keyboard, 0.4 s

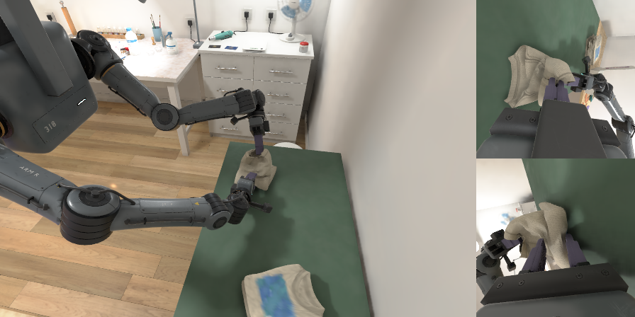R 43 682 602, 29 41 87, -13 91 -39, 40. L 76 621 696, 8 60 -80, -19 -78 -60, 5. Base. Camera 715, -1 69 73, 100 1 0

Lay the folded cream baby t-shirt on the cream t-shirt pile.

R> a1 f3 s2 k2 j1 x10 L> x2
